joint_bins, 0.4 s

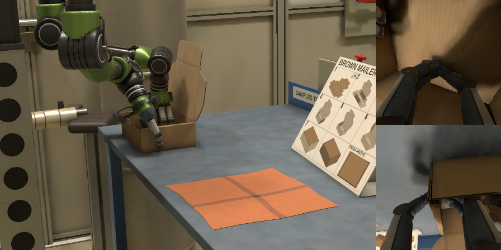R joints -59 -12 89 -34 -104 -22, 305 -41 30, 35 2 -94, 3 100 3, 3, tips 0 -13 144, 12 8 144, -12 8 143. L joints -23 -8 87 -18 -87 -65, 373 84 17, 1 -35 -94, 1 94 -35, 0, tips 0 0 141, 12 -3 145, -12 -3 145. Torso joints 784. Base. Camera -243 -1759 536, 34 91 -25, 93 -36 -4

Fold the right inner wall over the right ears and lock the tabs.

128 129 130 128 125 126 0 128 120 133 128 134 131 128 138 134 128 128 128 128 128 128 1 128 135 131 128 123 130 128 123 131 128 128 128 128
